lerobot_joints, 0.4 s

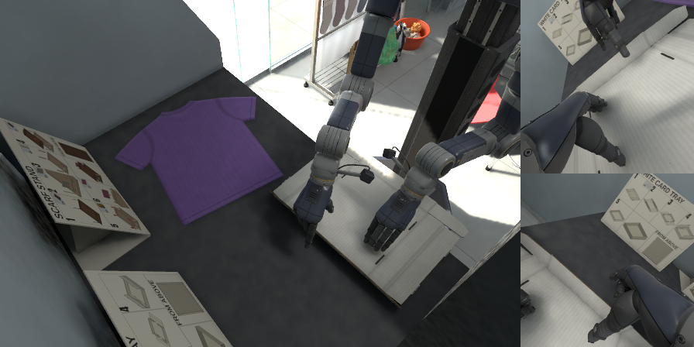R joints -24 40 -4 66 2 -71 16, 581 67 830, -8 13 -99, 97 26 -4, 72, tips 15 -12 123, 15 106 124, 6 44 75, -10 40 67, -22 39 59. L joints 0 -5 -9 110 -9 -68 12, 433 163 776, 2 1 -100, -100 -5 -2, 94, tips 15 8 124, 21 -103 125, 4 -98 125, -13 -105 121, -28 -104 103. Torso joints 559. Base. Camera 970 356 1738, -34 -47 -82, -77 64 -4
{"right_j1.pos": -24.3, "right_j2.pos": 40.0, "right_j3.pos": -4.3, "right_j4.pos": 65.9, "right_j5.pos": 1.6, "right_j6.pos": -70.5, "right_j7.pos": 16.4, "right_grip.pos": 75, "right_thumb_x.pos": 15.1, "right_thumb_y.pos": -12.1, "right_thumb_z.pos": 123.0, "right_index_x.pos": 15.0, "right_index_y.pos": 105.7, "right_index_z.pos": 123.7, "right_middle_x.pos": 5.8, "right_middle_y.pos": 44.0, "right_middle_z.pos": 74.8, "right_ring_x.pos": -10.1, "right_ring_y.pos": 40.1, "right_ring_z.pos": 66.6, "right_little_x.pos": -21.5, "right_little_y.pos": 38.7, "right_little_z.pos": 59.5, "left_j1.pos": 0.3, "left_j2.pos": -4.9, "left_j3.pos": -9.4, "left_j4.pos": 110.2, "left_j5.pos": -9.2, "left_j6.pos": -68.3, "left_j7.pos": 12.4, "left_grip.pos": 98, "left_thumb_x.pos": 14.5, "left_thumb_y.pos": 8.4, "left_thumb_z.pos": 124.1, "left_index_x.pos": 21.3, "left_index_y.pos": -103.3, "left_index_z.pos": 125.0, "left_middle_x.pos": 3.8, "left_middle_y.pos": -98.2, "left_middle_z.pos": 124.6, "left_ring_x.pos": -12.8, "left_ring_y.pos": -105.2, "left_ring_z.pos": 121.4, "left_little_x.pos": -28.1, "left_little_y.pos": -103.7, "left_little_z.pos": 102.6, "t1.pos": 558.7, "forward.pos": 0.0, "left.pos": 0.0, "turn_left.pos": 0.0}

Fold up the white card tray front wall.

{"right_j1.pos": -25.6, "right_j2.pos": 30.3, "right_j3.pos": 0.8, "right_j4.pos": 81.6, "right_j5.pos": -1.7, "right_j6.pos": -73.7, "right_j7.pos": 12.4, "right_grip.pos": 45, "right_thumb_x.pos": 15.2, "right_thumb_y.pos": 9.1, "right_thumb_z.pos": 116.3, "right_index_x.pos": 15.1, "right_index_y.pos": 86.9, "right_index_z.pos": 120.1, "right_middle_x.pos": 5.8, "right_middle_y.pos": 43.9, "right_middle_z.pos": 74.7, "right_ring_x.pos": -10.4, "right_ring_y.pos": 40.2, "right_ring_z.pos": 66.6, "right_little_x.pos": -21.5, "right_little_y.pos": 39.0, "right_little_z.pos": 59.1, "left_j1.pos": 0.5, "left_j2.pos": -4.4, "left_j3.pos": -9.3, "left_j4.pos": 108.8, "left_j5.pos": -8.2, "left_j6.pos": -68.9, "left_j7.pos": 11.9, "left_grip.pos": 100, "left_thumb_x.pos": 14.7, "left_thumb_y.pos": 9.2, "left_thumb_z.pos": 123.7, "left_index_x.pos": 21.3, "left_index_y.pos": -103.4, "left_index_z.pos": 125.4, "left_middle_x.pos": 4.1, "left_middle_y.pos": -104.1, "left_middle_z.pos": 125.5, "left_ring_x.pos": -12.9, "left_ring_y.pos": -106.2, "left_ring_z.pos": 120.9, "left_little_x.pos": -28.3, "left_little_y.pos": -104.1, "left_little_z.pos": 102.3, "t1.pos": 558.1, "forward.pos": 0.0, "left.pos": 0.0, "turn_left.pos": 0.0}
